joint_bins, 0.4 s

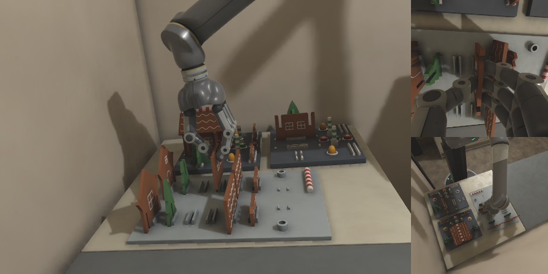R joints -14 64 -38 67 14 81 138, 713 -72 116, -13 2 -99, -98 12 13, 2, tips 0 -14 176, 30 12 178, 0 12 178, -30 12 178. Torso joints 884. Base. Camera 650 856 446, 9 -95 -30, -99 -5 -13

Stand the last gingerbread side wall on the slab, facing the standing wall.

130 97 131 148 105 132 95 0 128 128 128 128 128 128 128 128 128 128 128 128 127 128 128 128
